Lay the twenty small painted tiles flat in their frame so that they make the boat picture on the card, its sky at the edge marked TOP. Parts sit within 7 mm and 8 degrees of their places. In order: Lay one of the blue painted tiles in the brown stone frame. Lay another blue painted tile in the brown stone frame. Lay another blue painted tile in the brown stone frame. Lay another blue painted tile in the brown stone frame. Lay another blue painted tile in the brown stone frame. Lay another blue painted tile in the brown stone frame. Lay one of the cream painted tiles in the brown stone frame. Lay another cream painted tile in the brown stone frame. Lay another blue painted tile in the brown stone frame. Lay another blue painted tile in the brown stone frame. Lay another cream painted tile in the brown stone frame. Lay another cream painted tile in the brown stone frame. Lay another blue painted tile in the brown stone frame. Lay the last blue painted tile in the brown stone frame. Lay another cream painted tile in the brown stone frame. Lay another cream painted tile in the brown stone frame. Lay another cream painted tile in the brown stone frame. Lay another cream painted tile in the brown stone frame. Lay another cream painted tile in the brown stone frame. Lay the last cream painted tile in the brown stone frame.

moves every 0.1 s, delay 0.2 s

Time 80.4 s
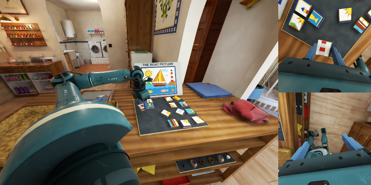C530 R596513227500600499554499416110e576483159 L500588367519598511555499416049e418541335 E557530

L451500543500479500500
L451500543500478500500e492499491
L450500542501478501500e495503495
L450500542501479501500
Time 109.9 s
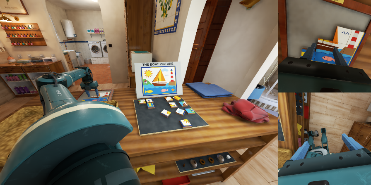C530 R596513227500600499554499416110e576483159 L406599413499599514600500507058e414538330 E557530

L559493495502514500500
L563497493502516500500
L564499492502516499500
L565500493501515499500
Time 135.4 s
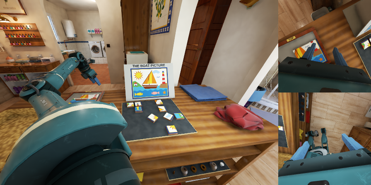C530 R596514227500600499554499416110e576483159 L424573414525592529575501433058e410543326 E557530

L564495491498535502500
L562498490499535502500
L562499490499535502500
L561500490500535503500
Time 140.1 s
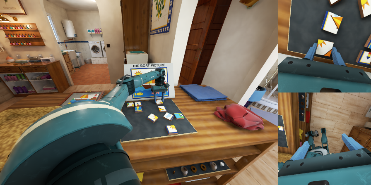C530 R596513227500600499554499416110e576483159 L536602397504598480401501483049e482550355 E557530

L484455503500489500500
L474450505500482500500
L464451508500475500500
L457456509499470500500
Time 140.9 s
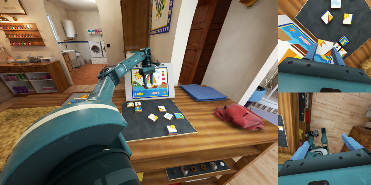C530 R596513227500600499554499416110e576483159 L511569403516598486430501428049e459539355 E557530

L451486511499466500500
L451489512499466500500
L451492512500465500500
L452494511501465500500
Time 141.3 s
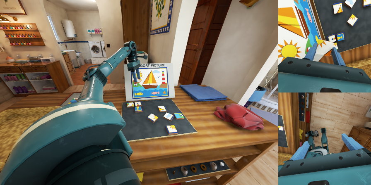C530 R596513227500600499554499416110e576483159 L490562408522597495474501403049e445539351 E557530

L451497511500466500500
L450499512500466500500
L450500512500465500500
L450500511500465500500
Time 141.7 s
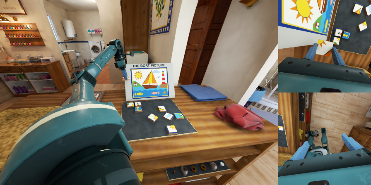C530 R596513227500600499554499416110e576483159 L470561413522597506524501403049e434540346 E557530

L449500511500465500500
L450500511500466500500
L450500511500466500500
L449500511500466500500
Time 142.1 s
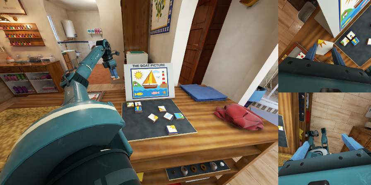C530 R596513227500600499554499416110e576483159 L448561417517597516569500427049e428541343 E557530

L449501511500465500500
L450501511500466500500
L453500510500468500500
L457500509500470500500
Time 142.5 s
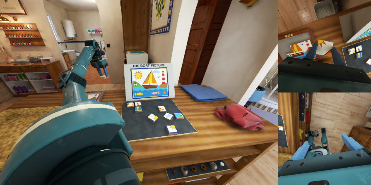C530 R596513227500600499554499416110e576483159 L426561422508597522595499470049e428540343 E557530

L467501507500477501500
L478501505500485501500
L490499503500493501500
L498499501500498501500
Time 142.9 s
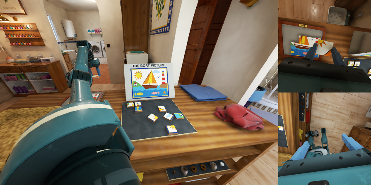C530 R596513227500600499554499416110e576483159 L411561425500597524600499504049e435537347 E557530

L500499501
hold
hold
hold
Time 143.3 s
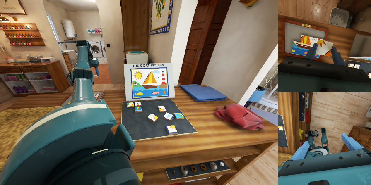C530 R596513227500600499554499416110e576483159 L410561425499597523600500506049e436536347 E557530

hold
B499500500
hold
B498501500
hold
B498501500
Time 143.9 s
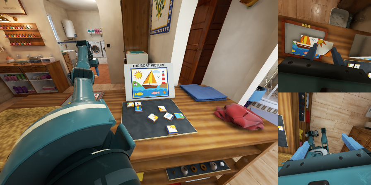C530 R596513227500600499554499416110e576483159 L411561425499597524600500506049e436536347 E557530

B498501500
B497501500
B497501500
B497502500
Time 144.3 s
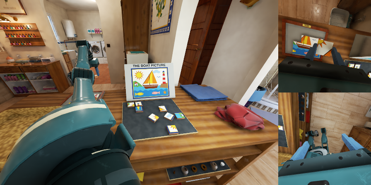C530 R596514227500600499554499416110e576483159 L411561425499597524600500506049e436536347 E557530

B497502500
B496502500
B496502500
B496502500
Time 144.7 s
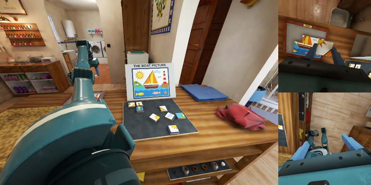C530 R596513227500600499554499416110e576483158 L411561425499597523600500506049e436536347 E557530

B496502500
B495502500
B495502500
B495502500
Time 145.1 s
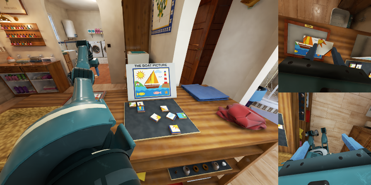C530 R596513227500600499554499416110e576483158 L411561425499597523600500506049e436536347 E557530

B495502500
B495502500
B495502500
B495502500
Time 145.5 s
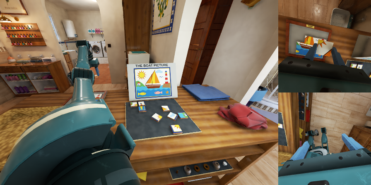C530 R596513227500600499554499416110e576483159 L411561425499597523600500506049e436536347 E557530

B495503500
B495503500
B495502501
B495502501
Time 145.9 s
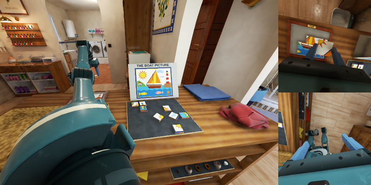C530 R596514227500600499554499416110e576483159 L411561425499597524600500506049e436536347 E557530

B495502500
B495502499
B495502500
B496502500
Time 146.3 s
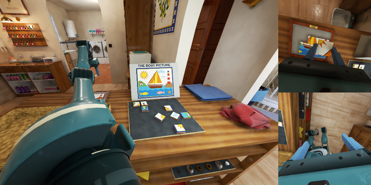C530 R596513227500600499554499416110e576483158 L411561425499597524600500506049e436536347 E557530

B496502500
B496502500
B496502500
B497502500
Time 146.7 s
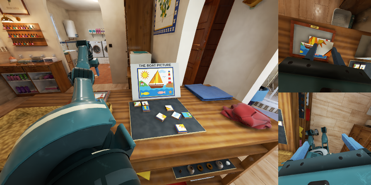C530 R596514227500600499554499416110e576483159 L411561425499597523600500506049e436536347 E557530

B497501500
B497501500
B497501500
B497501500
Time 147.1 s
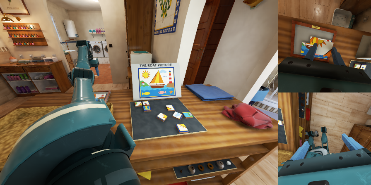C530 R596513227500600499554499416110e576483158 L411561425499597523600500506049e436536347 E557530

hold
B499501500
B499501500
hold
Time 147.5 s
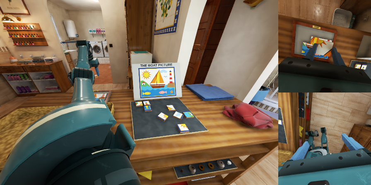C530 R596513227500600499554499416110e576483159 L411561425499597524600500506049e436536347 E557530

hold
B498501500
B491504501
B477510501
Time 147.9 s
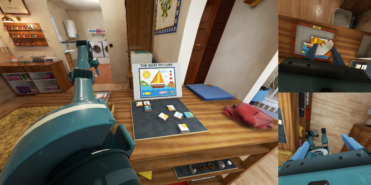C530 R596513227500600499554499416110e576483159 L411561425499597524600500506049e436536347 E557530

B463517501
B455521500
B456521500
L501500500 B464516500
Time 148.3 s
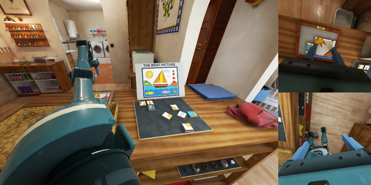C530 R596514227500600499554500416110e573483158 L410561425498597524600500506049e433536347 E557530

B478510501
hold
hold
hold
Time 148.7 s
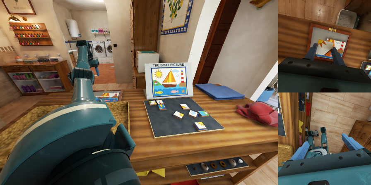C530 R596513227500600499554499416110e577483159 L411561425499597524600499506049e437536347 E557530

hold
hold
hold
hold
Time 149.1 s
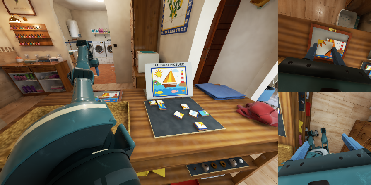C530 R596513227500600499554499416110e576483159 L411561425499597524600500506049e436536347 E557530

hold
hold
L500505500
L500511500
L499519500
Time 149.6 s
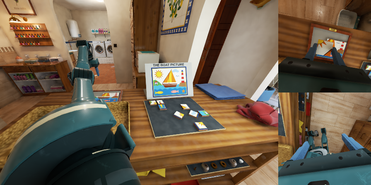C530 R596513227500600499554499416110e576483159 L411561425499597524600500506049e435537347 E557530

L500528500
L500539500501500500500
L501547499
L501551499500500499500
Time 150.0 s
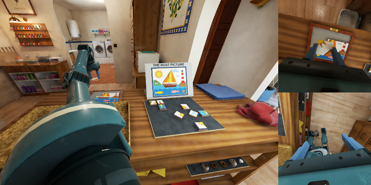C530 R596513227500600499554499416110e576483159 L411571425498597523600501506049e426540341 E557530

L501550500e491508494
L500543500e495508497
L500534500e498506498
L500522500
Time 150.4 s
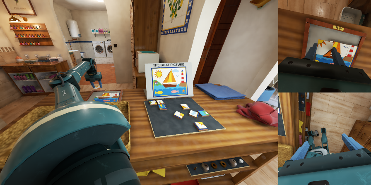C530 R596513227500600499554499416110e576483159 L411592425498597523600500506049e421542338 E557530

L500513500
L500506500
hold
hold
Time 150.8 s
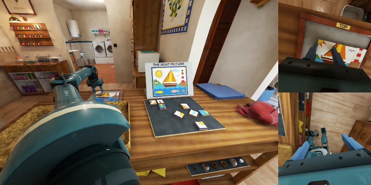C530 R596512227500600499554499416110e576483159 L411600425499597524600500506049e421543338 E557530

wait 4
L500501499
L499503499
L499504499
L499505500
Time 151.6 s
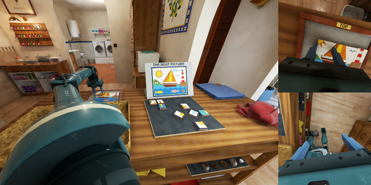C530 R596513227500600499554499416110e576483159 L411601425499597524600500506049e421543337 E557530

L500505500
L500504500
L501502499
hold
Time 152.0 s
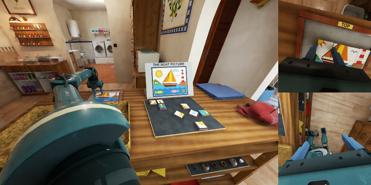C530 R596512227500600499554499416110e576483159 L411603425499597524600500506049e421543338 E557530

L501500499
L501499499
L501499499
hold
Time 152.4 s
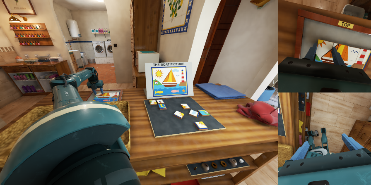C530 R596513227500600499554499416110e576483159 L411603424499597524600500506049e420543337 E557530

hold
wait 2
L500500500500500500510
L500500500500500500509
hold
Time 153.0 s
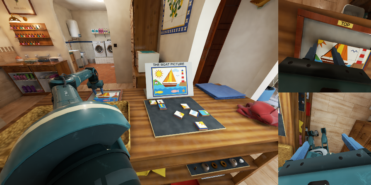C530 R596513227500600499554499416110e576483159 L411603424499597524600500506050e420543337 E557530

hold
L500497500
L500492499
L505483498499500500500
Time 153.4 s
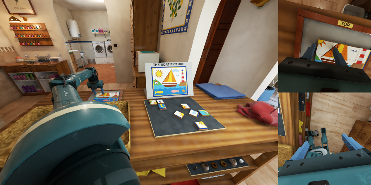C530 R596513227500600499554499416110e576483159 L411603424499597524600500506058e420543337 E557530

L514474495
L529470491498500500500
L543472486498500500500e492498494
L554479483497500500500e495501496
